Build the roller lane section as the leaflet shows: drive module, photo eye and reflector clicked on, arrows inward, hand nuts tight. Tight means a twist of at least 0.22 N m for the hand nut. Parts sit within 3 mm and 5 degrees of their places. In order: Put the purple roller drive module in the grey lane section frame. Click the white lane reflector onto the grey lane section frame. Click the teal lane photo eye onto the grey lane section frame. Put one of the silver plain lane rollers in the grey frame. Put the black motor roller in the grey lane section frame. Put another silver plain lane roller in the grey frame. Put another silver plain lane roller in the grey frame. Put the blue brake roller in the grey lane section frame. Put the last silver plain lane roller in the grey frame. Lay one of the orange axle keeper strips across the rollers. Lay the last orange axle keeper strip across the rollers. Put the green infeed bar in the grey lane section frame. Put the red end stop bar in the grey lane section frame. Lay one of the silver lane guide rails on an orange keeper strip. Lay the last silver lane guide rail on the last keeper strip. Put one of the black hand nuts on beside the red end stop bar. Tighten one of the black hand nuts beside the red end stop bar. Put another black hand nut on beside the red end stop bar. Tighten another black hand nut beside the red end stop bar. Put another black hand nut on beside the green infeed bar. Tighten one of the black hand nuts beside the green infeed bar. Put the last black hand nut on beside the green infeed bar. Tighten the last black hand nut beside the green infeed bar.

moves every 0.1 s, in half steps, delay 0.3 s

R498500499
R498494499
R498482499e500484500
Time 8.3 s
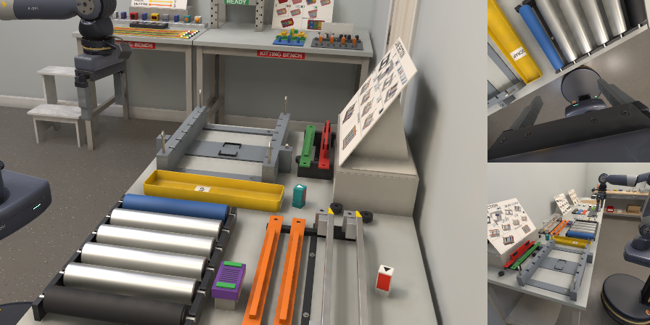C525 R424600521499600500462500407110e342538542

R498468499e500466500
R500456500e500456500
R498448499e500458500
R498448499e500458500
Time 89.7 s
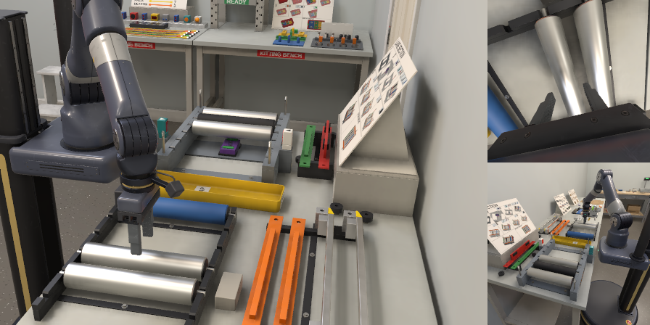C525 R451653469499600500484500401057e424538526

R502498505
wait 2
R499498502
hold
R499500502500500500503
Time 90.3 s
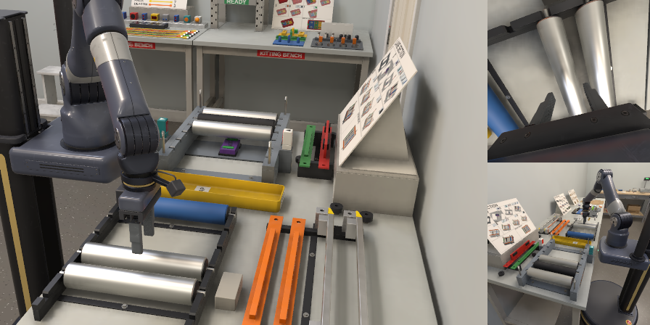C525 R452652470499600500484500401057e424537527

R499512502
R499526502
R499540502
R497546501
R497542501
R499536502
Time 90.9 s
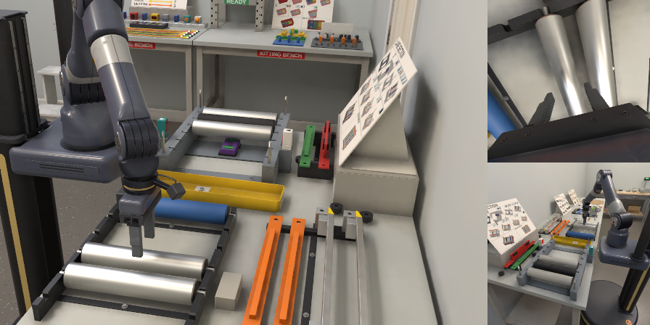C525 R452655470499600500484500401060e424539526

R499522502
hold
hold
hold
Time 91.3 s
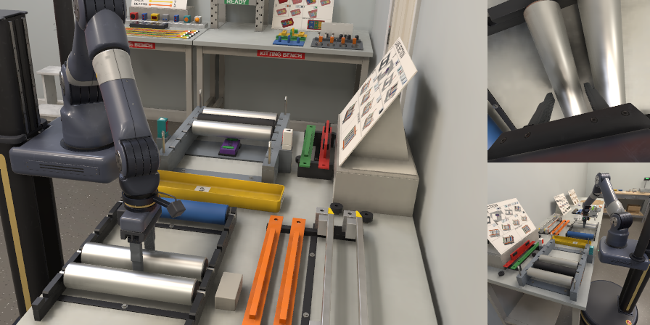C525 R452663470499600500484500401060e426544522

hold
hold
R500500500
R498500499
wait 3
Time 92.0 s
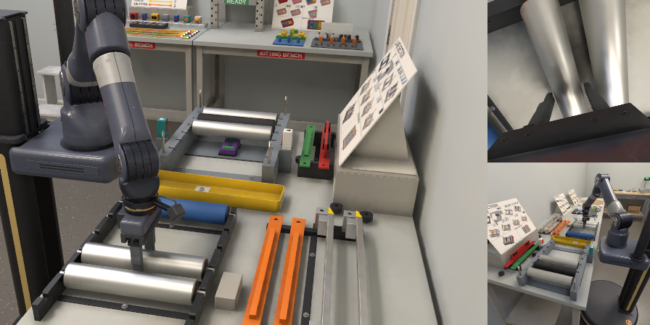C525 R452665470499600500484500401060e426544521

R499498502500500500460
R499498502500500500460
R499498502500500500460
R499500502500500500490
R499490502500500500490
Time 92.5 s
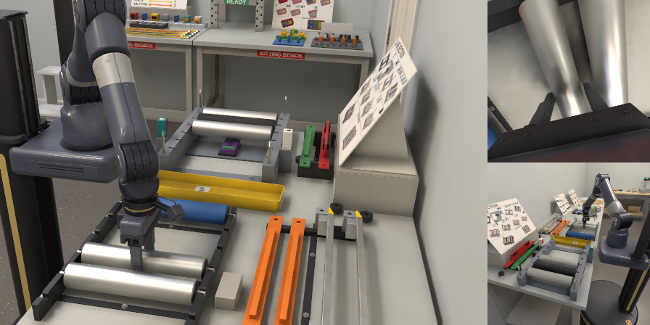C525 R452666470499600500484500401059e426544521

R501466503500500500490
R502436505
R505406518
R508398535
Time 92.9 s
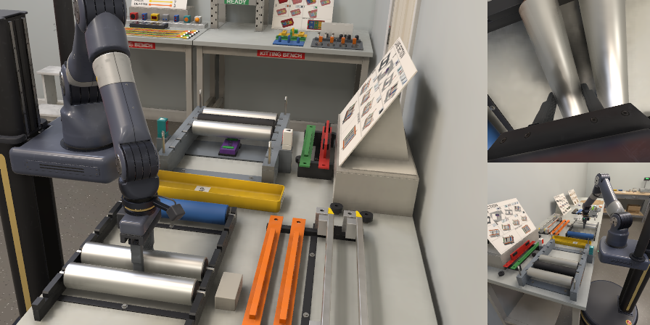C525 R451665470499600501484500401050e426544521

R512406554
R518420575
R522436590
R525454598
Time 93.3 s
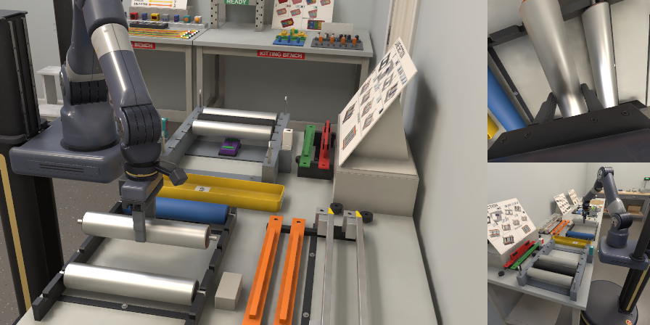C525 R453646475499600500484500401050e423534530

R526466605
R527474608
R525482607
R527486608
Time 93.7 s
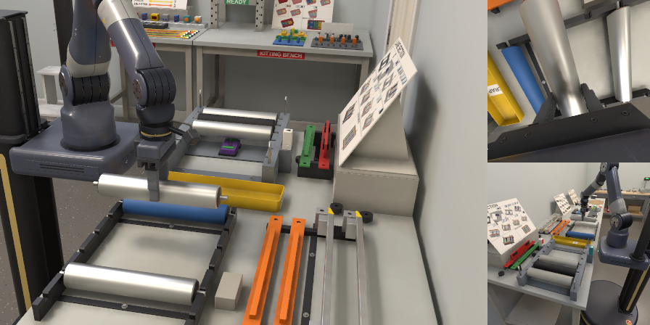C525 R458635494499600500484500401050e421523546

R527488608
R527486608
R527486608501500498500
R527486608
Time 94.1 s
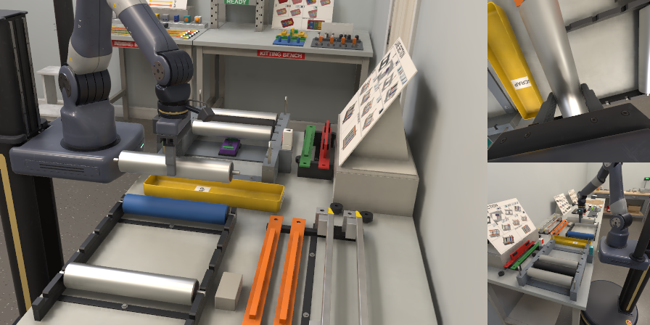C525 R464631518499600500484500401050e419517560

R527488608
R528486610
R528486610
R527488608
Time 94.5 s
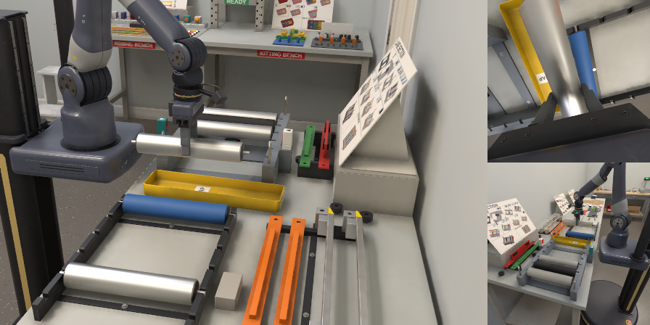C525 R469630538499600499483499401050e416514572

R527488608
R526486609
R528486610
R529488608
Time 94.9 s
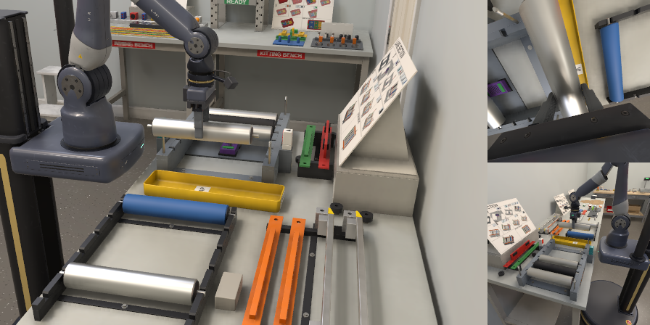C525 R475627564499600499483499401050e414512579

R528490606
R527492608
R528498610
R526512605
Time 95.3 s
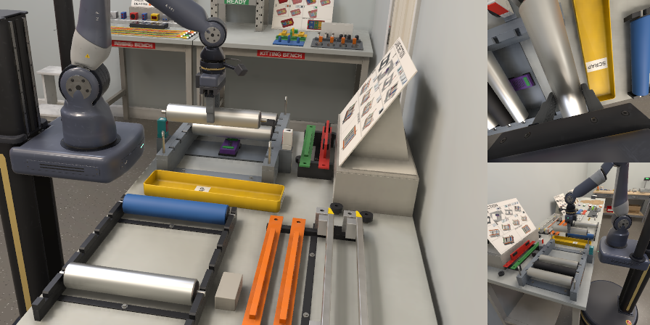C525 R481625587499600499483499401050e416512585

R526528600
R524546591
R519566568
R511572543
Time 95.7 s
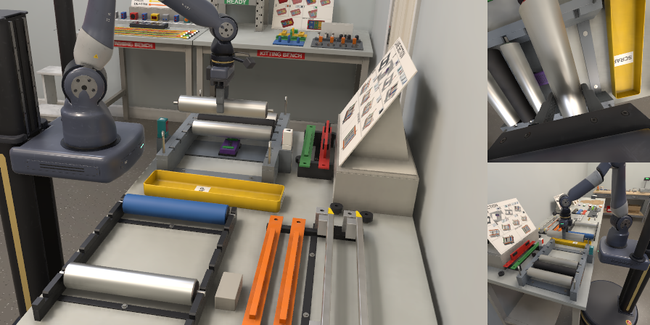C525 R487627610499600499483499401050e422514592

R505566522
R501544507
R498520499
hold
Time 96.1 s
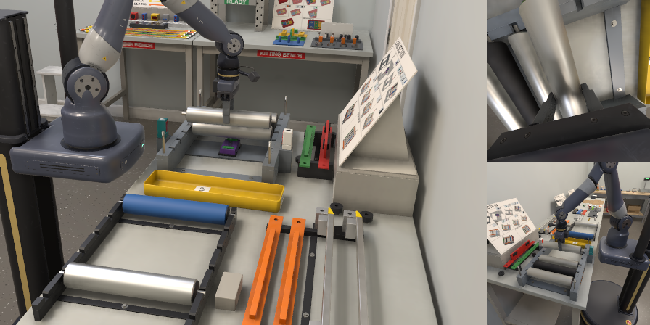C525 R490640623499600499484499401050e435521601

hold
hold
hold
hold
R499496497
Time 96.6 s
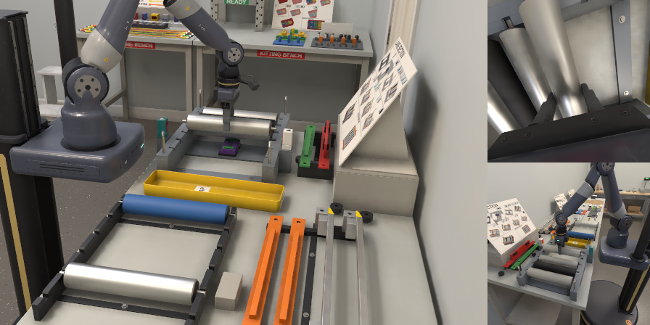C525 R490647624500600499484499401050e439523603

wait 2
R497508496
R495520497
R496528498
R498530499
R499528497
R497522496
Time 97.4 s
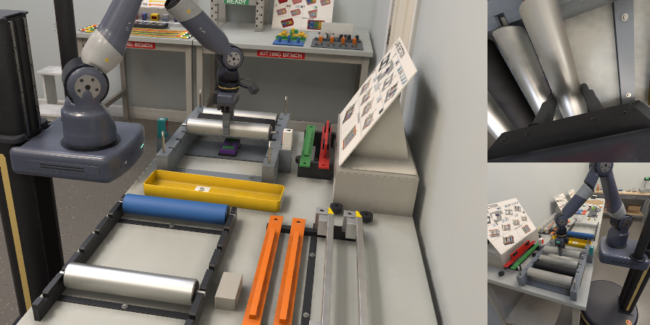C525 R490650623499600499484499401050e441525604

R497512496
hold
R498494499500500500500
hold
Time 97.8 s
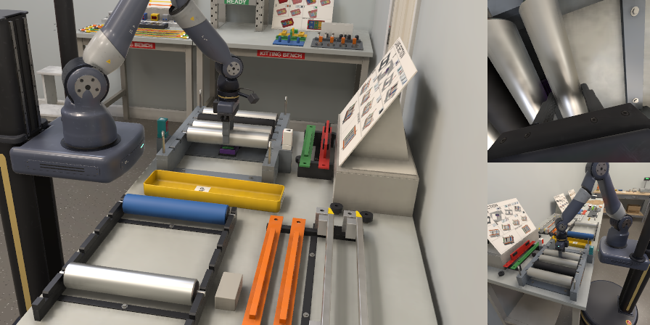C525 R490657623499600499483499401050e445528606

hold
R498500499500500500510
R499500497500500500508
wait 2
R496494498
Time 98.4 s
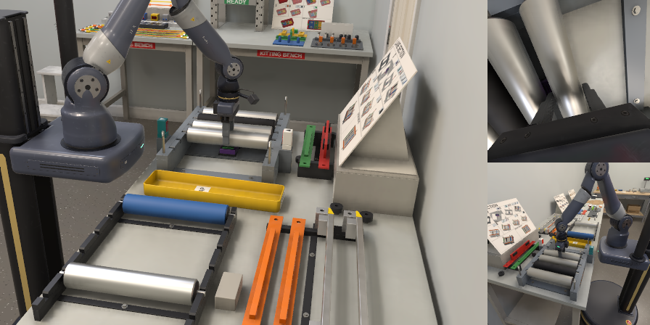C525 R490657623499600499483499401058e446528606

R497474496
R495450491
R490434469
R482432443
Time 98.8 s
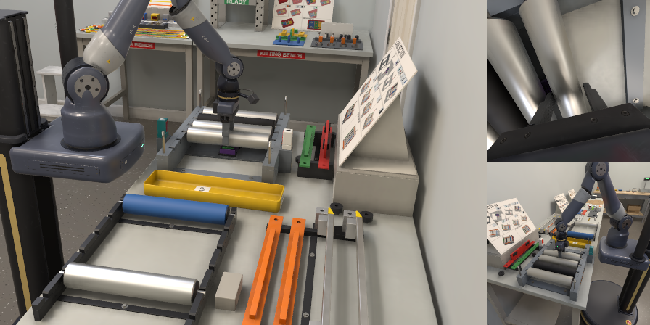C525 R490656623499600499483499401058e446528606

R475452417
R472476401
R470492395
R469498393
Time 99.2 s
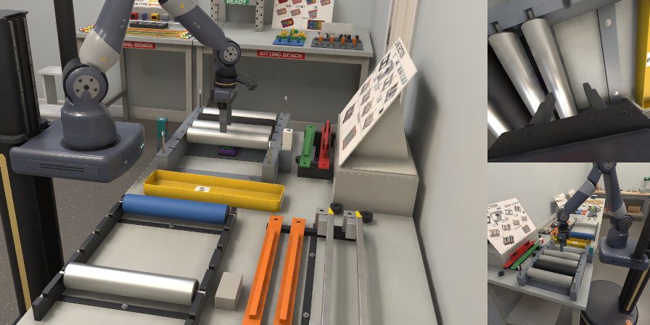C525 R487643615500600499484499401058e436521599

R469500393
R468500390
R468498390
R469500393
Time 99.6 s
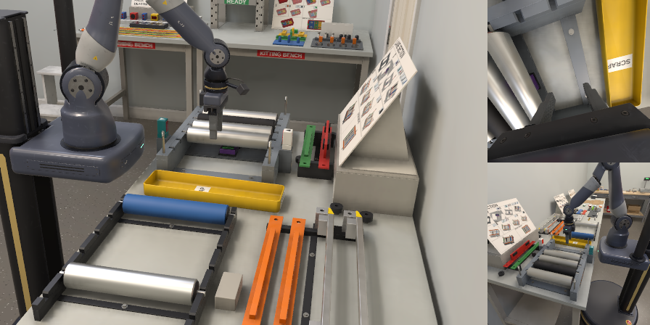C525 R482642595499600500483500401058e429517589

R469500393
R467500392
R467502392
R469504393
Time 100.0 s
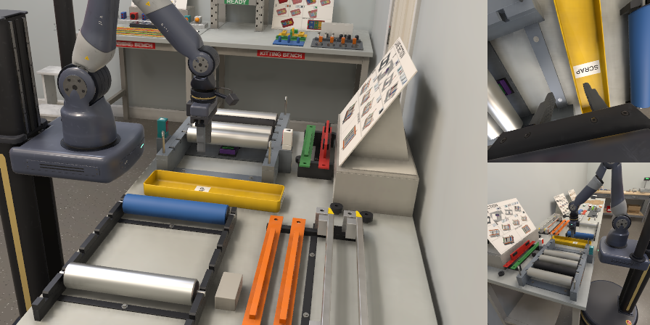C525 R474641570499600500483500401058e425515580

R470508391
R469514393
R472524401
R475532413
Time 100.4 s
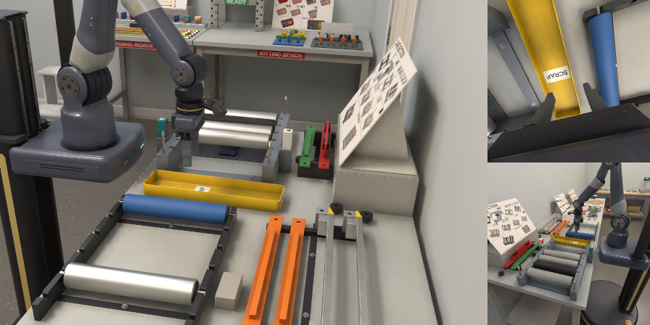C525 R467642547499600501483500401058e423515572

R484540440
R492540465
R496526485
hold
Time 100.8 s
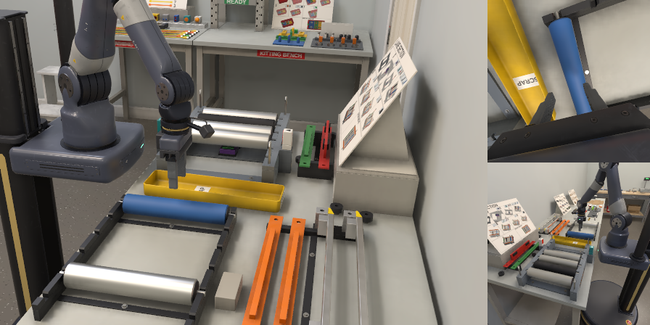C525 R462646529500600501483501401058e425519560

hold
hold
hold
hold
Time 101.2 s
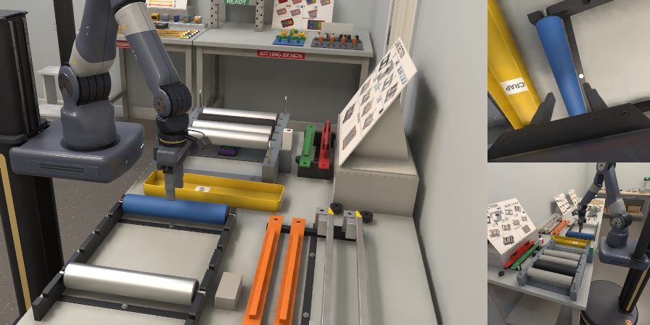C525 R461652524499600500483500401058e428522555

R501500503
hold
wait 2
R498516499500500500503
R500532500
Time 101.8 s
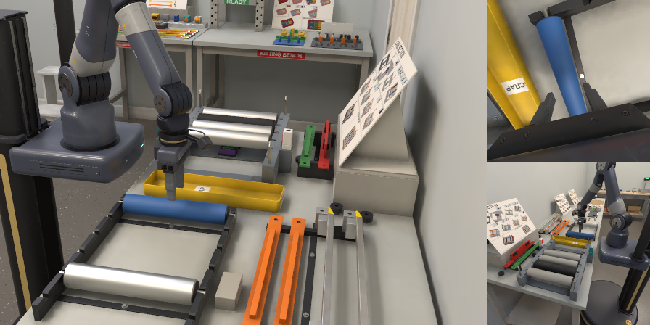C525 R461652524499600500483500401058e428522555

R500542500
R499546502
R497542501
R498534499
R500518500
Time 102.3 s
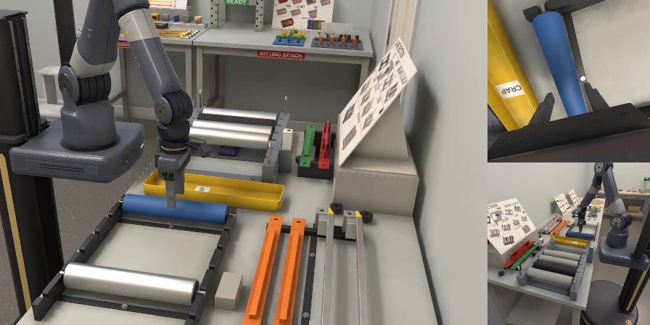C525 R461658524499600500483500401061e432525552

hold
hold
hold
R498500499500500500460
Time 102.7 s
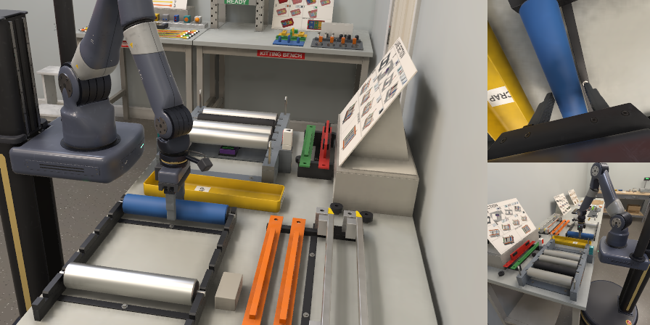C525 R461665524499600500483500401061e436529548

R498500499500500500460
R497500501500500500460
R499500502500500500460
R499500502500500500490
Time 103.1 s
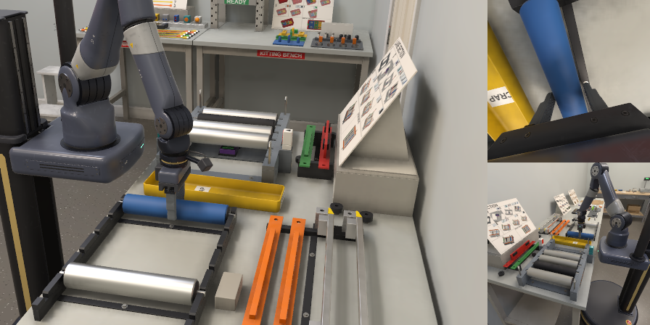C525 R461665524499600500483500401053e436529548

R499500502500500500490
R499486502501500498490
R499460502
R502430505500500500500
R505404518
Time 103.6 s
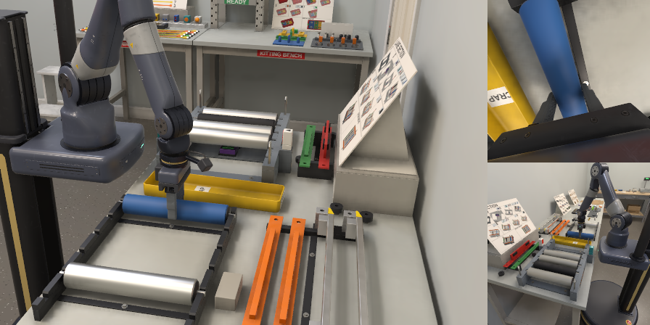C525 R461665525499600500483500401050e436529548

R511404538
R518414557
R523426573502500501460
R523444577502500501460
